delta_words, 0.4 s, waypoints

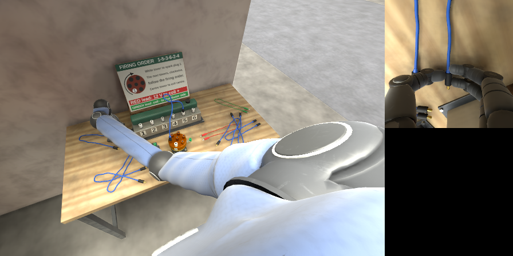R -477 884 665, 0 100 -1, 18 1 98, 8, tips 0 -18 158, 15 9 160, -15 16 159. Base. Head -38 50. Camera 899, 0 77 64, 100 0 0

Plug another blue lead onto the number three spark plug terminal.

R up 14 tipaway 0 close 8t500506497i500495497m500495497 B500500500 E501500
